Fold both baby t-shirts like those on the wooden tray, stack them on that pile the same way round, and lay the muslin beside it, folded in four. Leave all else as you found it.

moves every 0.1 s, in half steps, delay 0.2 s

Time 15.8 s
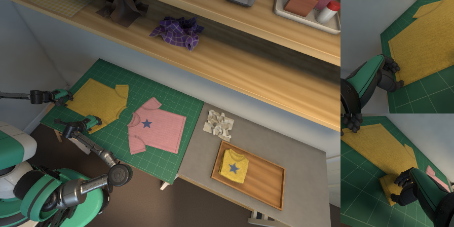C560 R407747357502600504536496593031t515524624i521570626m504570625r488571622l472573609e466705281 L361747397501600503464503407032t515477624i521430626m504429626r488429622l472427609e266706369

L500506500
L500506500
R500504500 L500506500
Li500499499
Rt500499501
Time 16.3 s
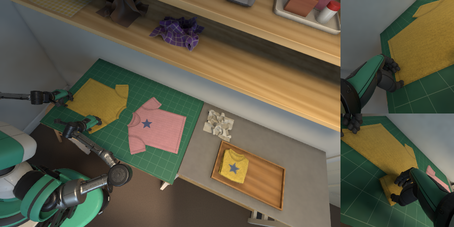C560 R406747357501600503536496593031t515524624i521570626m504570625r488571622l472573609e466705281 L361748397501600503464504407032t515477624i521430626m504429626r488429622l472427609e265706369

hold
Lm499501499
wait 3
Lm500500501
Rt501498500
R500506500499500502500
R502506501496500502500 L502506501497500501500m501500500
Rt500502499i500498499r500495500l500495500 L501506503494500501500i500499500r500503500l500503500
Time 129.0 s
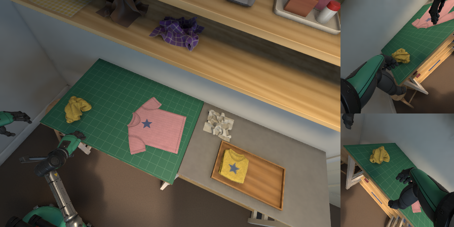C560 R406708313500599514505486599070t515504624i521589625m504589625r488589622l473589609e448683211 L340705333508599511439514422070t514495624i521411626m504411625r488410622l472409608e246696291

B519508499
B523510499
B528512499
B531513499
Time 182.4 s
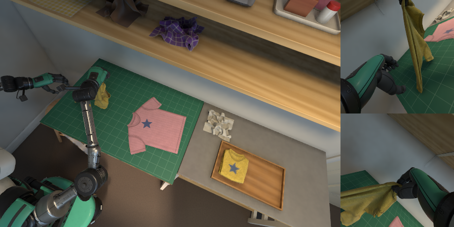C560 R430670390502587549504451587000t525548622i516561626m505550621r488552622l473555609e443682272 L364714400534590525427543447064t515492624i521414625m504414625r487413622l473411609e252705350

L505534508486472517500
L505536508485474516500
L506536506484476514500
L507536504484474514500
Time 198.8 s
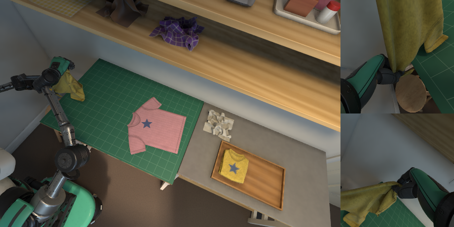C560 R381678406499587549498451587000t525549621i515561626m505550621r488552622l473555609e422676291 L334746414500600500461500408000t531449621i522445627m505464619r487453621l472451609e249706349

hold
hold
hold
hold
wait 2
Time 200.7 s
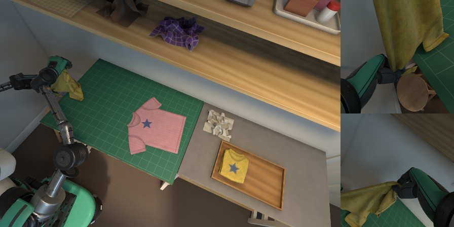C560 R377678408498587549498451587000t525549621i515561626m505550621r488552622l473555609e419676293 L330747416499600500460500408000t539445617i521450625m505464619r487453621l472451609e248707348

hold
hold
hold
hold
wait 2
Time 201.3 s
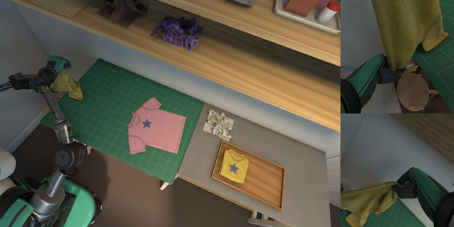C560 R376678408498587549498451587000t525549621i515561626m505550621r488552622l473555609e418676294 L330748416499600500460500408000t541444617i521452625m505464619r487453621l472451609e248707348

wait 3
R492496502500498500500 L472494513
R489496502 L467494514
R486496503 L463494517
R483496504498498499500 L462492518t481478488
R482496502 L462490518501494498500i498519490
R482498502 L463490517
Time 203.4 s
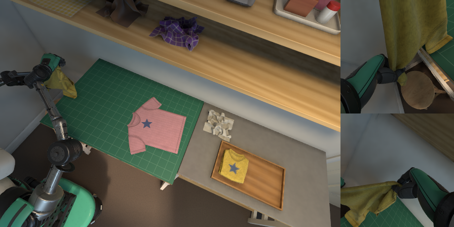C560 R368679411497588548493452587000t525549621i515561626m505550621r488552622l473555609e413677297 L319746420500600500463500407000t541442616i520454624m505464619r487453621l472451609e243708346

hold
hold
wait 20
R505484496 L505484496503502499500
R509470494502502501500 L512466493506504499500
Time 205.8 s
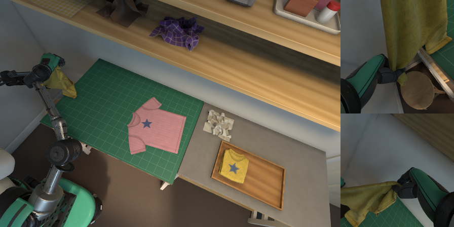C560 R368678411497588548493452587000t525549621i515561626m505550621r488552622l473555609e413677298 L319745421500600500463500407000t541442616i520454624m505464619r487453621l472451609e243708346

R511458490 L515454491506504499500
R513458492502502501500 L518454490506506499500
R517458492502502501500e495484490 L524454489507508497500
R521460490502502501500 L529456488508508495500
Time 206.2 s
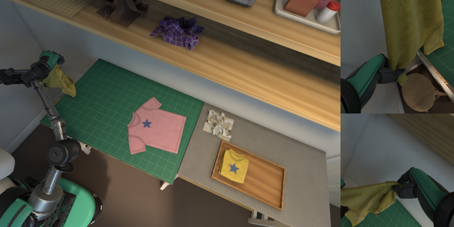C560 R369672410497587549494451587000t525549621i515561626m505550621r488552622l473555609e413676297 L321738419501600504461504408000t541442616i520454624m505464619r487453621l472451609e243707346

R528464487502504501500 L536464485508508495500
R531470485504504501500 L544472483508510495500e511488505
R541474481504504501500 L552478482508510495500e516488508
R547476478503504499500 L561478480510510495500e521492511
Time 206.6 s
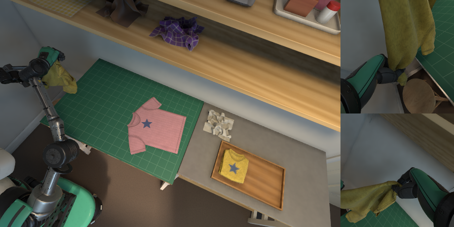C560 R374665408497587550496450587000t525549621i515561626m505550621r488552622l473555609e412673295 L328730417504600509455510411000t541442616i520454624m505464619r487453621l472451609e245705347

R554478475502504501500 L571480479510512495500e529492514
R558478473504504501500 L576480478509514494500e533490515
R565480470504506501500 L581484474509514494500e540488516
R566488471 L582492472509514494500
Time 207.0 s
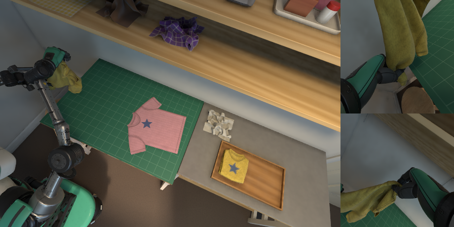C560 R384660403498585552499448585000t525549621i515561626m505550621r488552622l473555609e418672291 L342726414508598515448517416000t541442616i520454624m505464619r487453621l472451609e250703349

R565490473502504501500 L583494475509514494500
R563492472502504501500 L578498475509514494500
R561492473503504499500 L574498474510514492500
R558492473e530508472 L572500473508514491500
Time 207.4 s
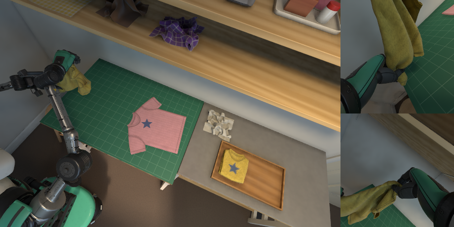C560 R398658397500584554502446584000t525549621i515561626m505550621r488552622l473555609e427673284 L360724408514597520441524423000t541442616i520454624m505464619r487453621l472451609e258701352

R555496474503502499500e528506471 L570504474507514493500e537500510
R557496475m500497499e528508471 L567508477507514493500e535500508
R554496475500502500500 L565508478507512493500e533504507
R551496476500502500500 L560510477506512494500e533506507
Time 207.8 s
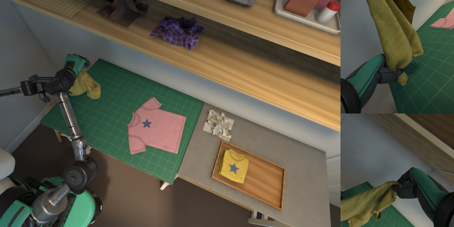C560 R411657392502583556503444583000t525549621i515562626m505550621r488552622l473555609e434675278 L375725403521595523435531431000t541442616i520454624m505464619r487453621l472451609e266702355

R547498478 L556514477506512494500
R545498482502502501500 L554514480504512493500
R540496483 L550512482504510493500
R537498483 L544512483506510494500
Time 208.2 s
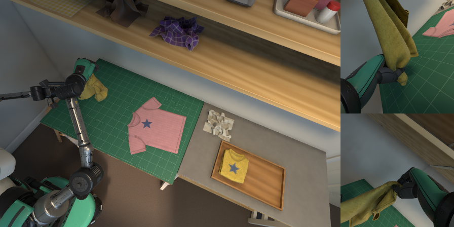C560 R422656387502583556504444583000t525549621i515562626m504550622r488552622l473555609e439678273 L389727398527593525431537438000t541442615i520454624m505464619r487453621l472451609e274703356

R534496484 L539514485505510496500
R529496485e509502482 L532514487502508497500t483481490l500499500
R518496490501502498500 L517508492t481489496i499510495m499494503r500496501l499496500
Lt480509505i500495500m499487504r500489501l499490501
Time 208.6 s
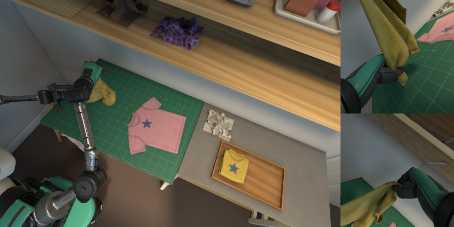C560 R429656384502582557504443582000t525549621i515562626m504550622r488552622l473555609e442680270 L398729395532591525428541444000t541442615i520454624m505464619r487453621l472451609e280705357

L498502499501500498500t478525509i500485502m499476505r500486500l499484501
Lt473528509i499483502m500481503r500489500l500488500
L500500500t475526506i500483502m500487502r500494500l501494499
Lt481515501i500491500
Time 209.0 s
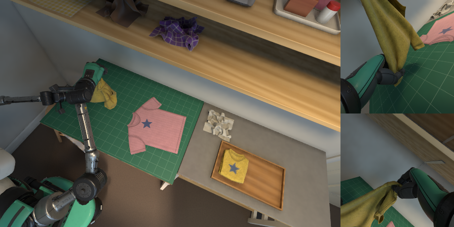C560 R431656384503582557504443582000t525549621i515562626m504550622r488552622l473555609e443680268 L399730394533591525428542445000t533453620i521448624m504446624r487442622l471439610e282706357

Lt496502500i500499500
Lt503499500i500499500m500497500r500496500l500497500
Lt505503500i500496500m500493500r500492500l500492500
Li500495500m500493500
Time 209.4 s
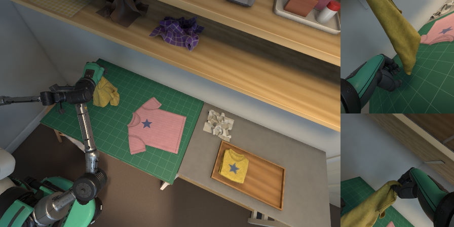C560 R431656383503582557505443582000t525549621i515562626m504550622r488552622l473555609e443679268 L400730394533591526428542445021t511472624i521436625m504438625r487438622l472436609e281706357

hold
hold
hold
Lt500502500i500497500m500497500r500497500l500497500
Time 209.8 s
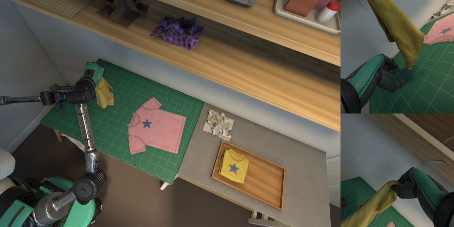C560 R431656384503582557505443582000t525549621i515562626m504550622r488552622l473555609e443679268 L400730394533591526428542445030t515476624i521431625m504431625r487430622l472428609e281706357

Lt500507500i500492500m500492500r500492500l500492500
Lt500507500l500493500
hold
Lm500499500
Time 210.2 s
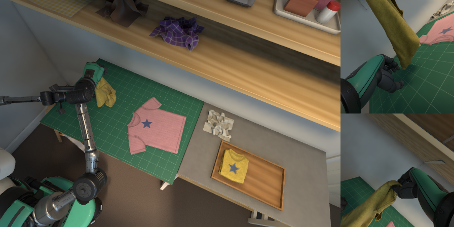C560 R431656384503582557505443582000t525549621i515562626m504550622r488552622l473555609e443679268 L400730394533591526428542445039t515480624i521426625m504426625r487425622l472423609e281706357

hold
Lt500503500i500498500m500498500r500498500l500498500
Lt500508500i500493500m500493500r500493500l500492500
Li500493500m500493500
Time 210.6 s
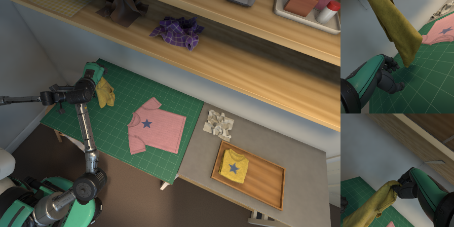C560 R431656384503582557505443582000t525549621i515562626m504550622r488552622l473555609e443679268 L400730394533591526428542445045t515483624i521423625m504423625r487422622l472421609e281706357

hold
hold
hold
hold
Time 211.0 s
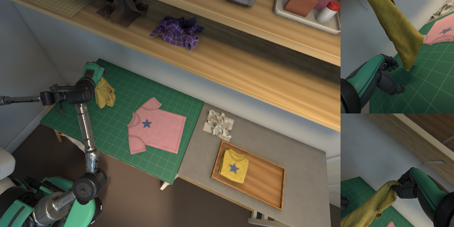C560 R431656384503582557505443582000t525549621i515562626m504550622r488552622l473555609e443679268 L400730394533591526428542445059t515490624i521416625m504416625r487416622l472413609e281706357

hold
hold
hold
hold
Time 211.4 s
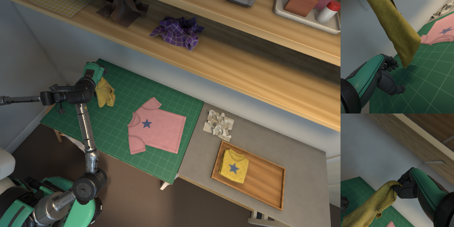C560 R431656384503582557505443582000t525549621i515562626m504550622r488552622l473555609e443679268 L400730394533591526428542445060t515491624i521416625m504416625r487415622l472413609e281706357

hold
hold
hold
hold
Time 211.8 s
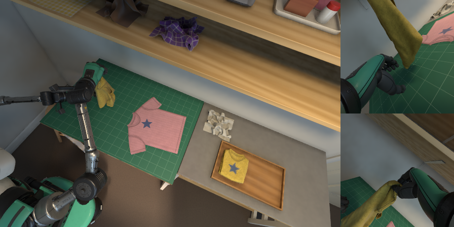C560 R431656384503582557505443582000t525549621i515562626m504550622r488552622l473555609e443679268 L400730394533591526428542445060t515491624i521416625m504416625r487415622l472413609e281706357

hold
hold
hold
L499500502
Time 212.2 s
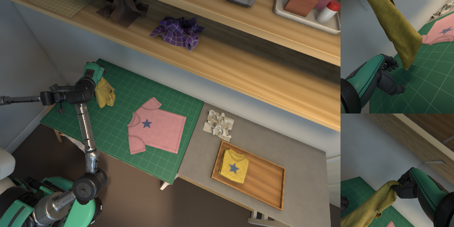C560 R431656384503582557505443582000t525549621i515562626m504550622r488552622l473555609e443679268 L400730394533591526428542445060t515491624i521416625m504416625r487415622l472413609e281706357

hold
hold
hold
hold
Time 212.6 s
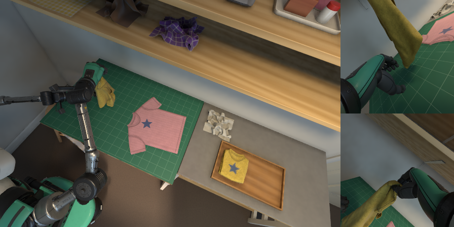C560 R431656384503582557505443582000t525549621i515562626m504550622r488552622l473555609e443679268 L399730395533591526428542445060t515491624i521416625m504416625r487415622l472413609e281706357

hold
hold
hold
hold
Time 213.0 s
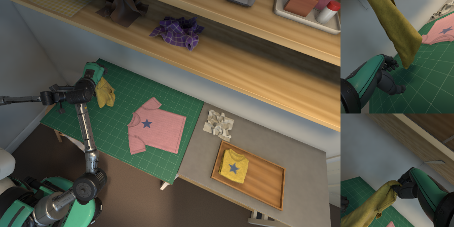C560 R431656384503582557505443582000t525549621i515562626m504550622r488552622l473555609e443679268 L399730395533591526428542445060t515491624i521416625m504416625r487415622l472413609e281706357

hold
hold
R499500497502496501500 L497496501496500499500
R499500497500490500500 L494492501491500496500
R501502496499486502500 L492488502487498494500
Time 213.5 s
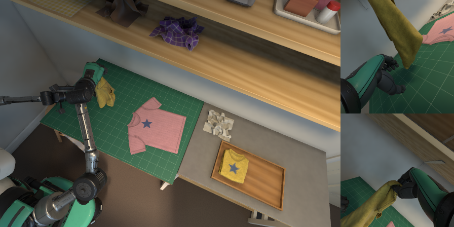C560 R431656384503582557504443582000t525549621i515562626m504550622r488552622l473555609e443679268 L399730395533591525428542445060t515491624i521416625m504416625r487415622l472413609e281706357

R499502494499486502500 L491486503484498495500
R500502493500484500500 L490486505481498492500
R502502494498482499500 L487486506479498491500e487496498
R501502496497480501500 L487486506480498490500
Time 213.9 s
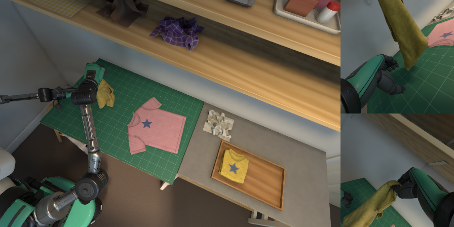C560 R430657383497582557497443582000t525549621i515562626m504550622r488552622l473555609e444681269 L398728395537592516430539440060t515491624i521416625m504416625r487415622l472413609e280706357

R499504494499480502500 L487482506480496490500
R500504493500478500500 L485484505477496488500
R500504493498478499500 L484482506477496488500
R497502493498476499500 L484482506475496486500
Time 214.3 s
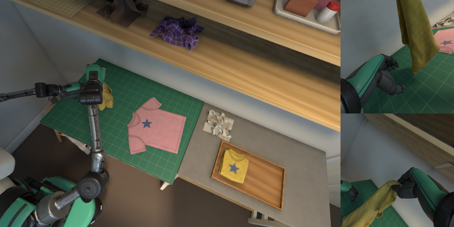C560 R430657382489583555485444581000t525550621i515562626m504550622r488552622l473555609e445684270 L395725396543590504434534433060t515491624i521416625m504416625r487415622l472413609e278706357

R497502493497476501500 L484484506477496485500
R500502493499476502500 L484484506477494485500
R500504493500478500500i504475490 L484484506478494486500
R499504494498478499500 L485484505479494484500
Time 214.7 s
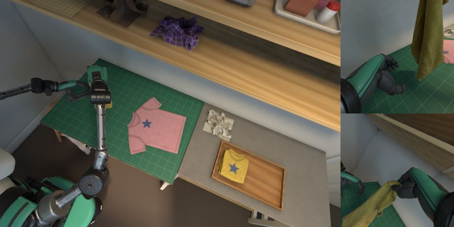C560 R430658380480583551471445578000t525550621i515561626m504550621r488552622l473555609e444686273 L392722397552585490440529426060t515491624i521416625m504416625r487415622l472413609e274709357

R499502494498478499500i502474489 L485484505479494484500
R499502494497480501500t490529483l500499500 L485486505481494485500
R499502494498482499500m500499500 L488488504484494485500
R501502496498484499500t493528482 L489488502485494486500e483504496
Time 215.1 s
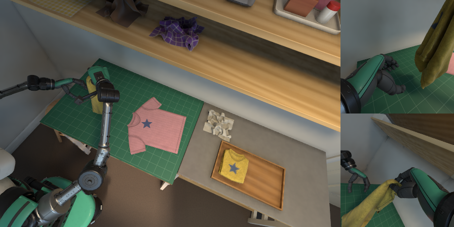C560 R429659379473584547458445573000t530550621i521562626m505548621r488552622l473555609e442686277 L390718398562576480446523419060t515491624i521416625m504416625r487415622l472413609e271711357

R501502496498484499500i503473489m500499500r500499500l500499500 L489490502484494487500e483502496
R498502496500486500500i503473489 L490490501488496490500
R498502496500488500500t495528482 L492494502489496491500
Rr500499500
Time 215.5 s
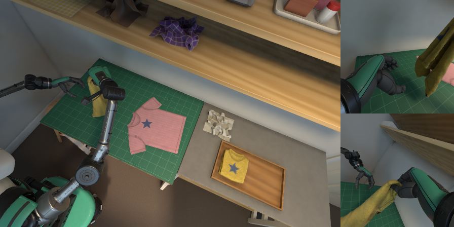C560 R429660378468584543449446568000t527551621i516562626m505547621r488552622l473553609e438685281 L388716398570567475452519414060t515491624i521416625m504416625r487415622l472413609e268712356

hold
L498498499
hold
hold
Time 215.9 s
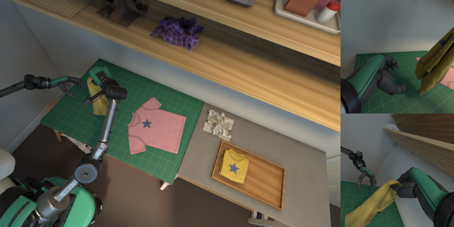C560 R429660378466584542447446565000t527551621i518562626m505547621r488551622l473553609e437684283 L387715398573564474454517413060t515491624i521416625m504416625r487415622l472413609e266713356

L500498500
R501500498
R506500499
hold
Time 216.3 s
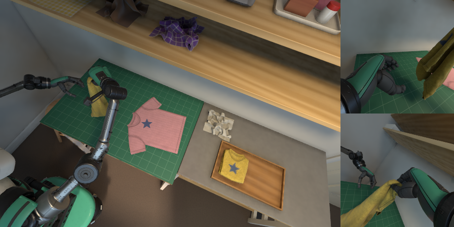C560 R429660378466584542447446565000t527551621i518562626m505547621r488551622l473553609e437684283 L387715398572564474454517413060t515491624i521416625m504416625r487415622l472413609e266713356

hold
hold
hold
hold
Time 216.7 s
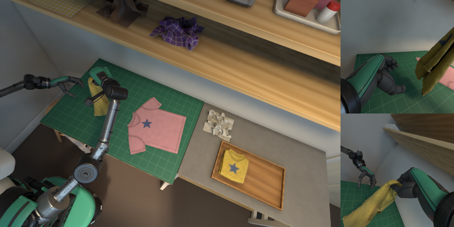C560 R430660378466584542447446565000t527551621i518562626m505547621r488551622l473553609e436684283 L387715398572564474454517413060t515491624i521416625m504416625r487415622l472413609e266713356

hold
hold
hold
hold
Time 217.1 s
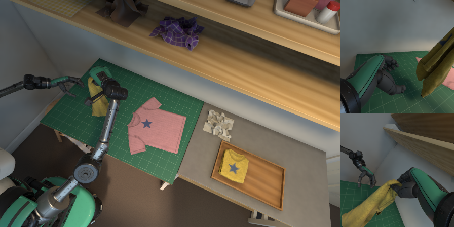C560 R430660378466584542447446565000t527551621i518562626m505547621r488551622l473553609e436684283 L387715398572564474454517413060t515491624i521416625m504416625r487415622l472413609e266713356

hold
hold
hold
hold
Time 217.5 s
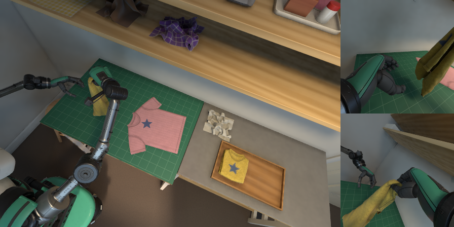C560 R430660378466584542447446565000t527551621i518562626m505547621r488551622l473553609e436684283 L387715398572564474454517413060t515491624i521416625m504416625r487415622l472413609e266713356

hold
hold
hold
hold
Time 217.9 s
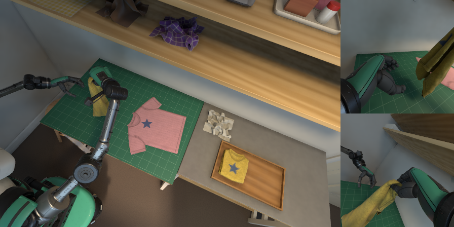C560 R430660378466584542447446565000t527551621i518562626m505547621r488551622l473553609e436684283 L387715398572564474454517413060t515491624i521416625m504416625r487415622l472413609e266713356

hold
hold
hold
hold
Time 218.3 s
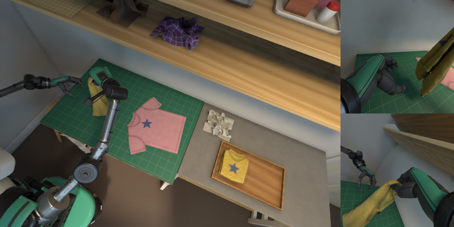C560 R430660378466584542447446565000t527551621i518562626m505547621r488551622l473553609e436684283 L387715398572564474454517413060t515491624i521416625m504416625r487415622l472413609e266713356

hold
hold
hold
hold
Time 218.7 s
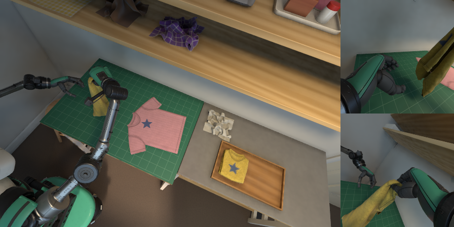C560 R430660378466584542447446565000t527551621i518562626m505547621r488551622l473553609e436684283 L387715398572564474454517413060t515491624i521416625m504416625r487415622l472413609e266713356

hold
hold
hold
hold
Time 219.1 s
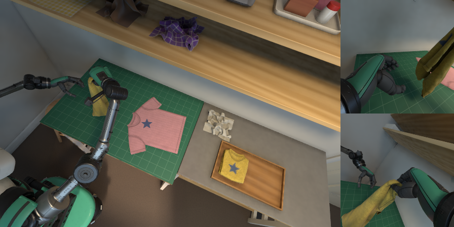C560 R430660378466584542447446565000t527551621i518562626m505547621r488551622l473553609e436684283 L387715398572564474454517413060t515491624i521416625m504416625r487415622l472413609e266713356

hold
L501498498t500498500i500501500r500501500l500501500
L508490495497498498500t500497500r500504500l500504500
L515482491492496495500t501489500i500505500m500502500r500506500l500506500
L523474486490496493500t500497500i500502500r500502500l500502500
L527472484490496493500t500496500i500505500m500505500r500505500l500505500
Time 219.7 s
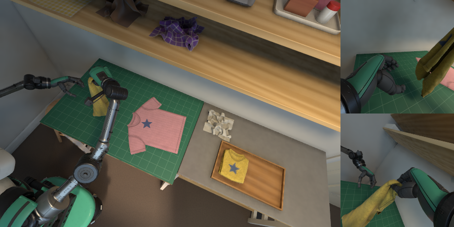C560 R430660378466584542447446566000t527551621i518562626m505547621r488551622l473553609e436684283 L388714398573563474454517413058t515489624i521417625m504416625r487417622l472414609e267713356

L531474482487494494500t500498500i500505500m500505500r500505500l500505500
L535476480487494494500t500497500m500505500
L537480479488496492500t500496500i500505500m500505500r500504500l500504500
L540484478488496492500i500504500m500505500
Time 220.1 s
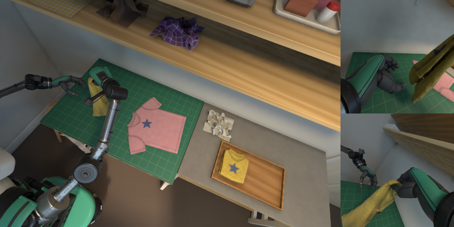C560 R430660378466584542447446565000t527551621i518562626m505547621r488551622l473553609e436684283 L393709395577557471458511410048t515483624i521422625m504420625r487423622l472421609e271711357

L543490478490498493500t500499500i500501500m500502500e529492502
L543496478493500493500t501490498i500506499m500502499e529492502
L544500476494500494500t500499500i500501500m500502500
L543504478493500496500t500494499i500504499
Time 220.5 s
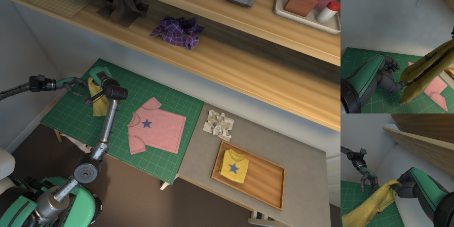C560 R430660378466584542447446565000t527551621i518562626m505547621r488551622l473553609e436684283 L402705391580551469461506408039t515480624i521427625m504426625r487427622l472425609e277710357

L538504482t499504501i500498501
L534508484
L530508486
L524508489
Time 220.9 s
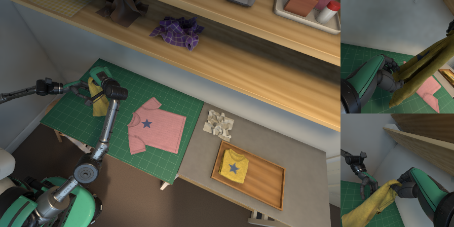C560 R430660378466584542447446566000t527551621i518562626m505547621r488551622l473553609e436684283 L411706386582547466460503408032t515475624i521430625m504428625r487427622l472425609e283709358

L514504493
hold
hold
hold
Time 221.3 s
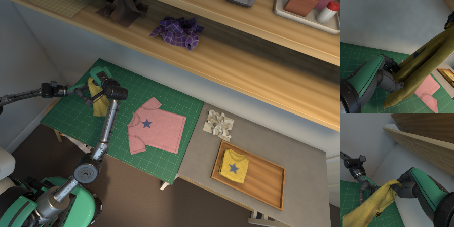C560 R430660378466584542447446565000t527551621i518562626m505547621r488551622l473553609e436684283 L416707384582547466460503408036t515479624i521428626m504428625r487427622l472425609e288710358

hold
hold
hold
hold
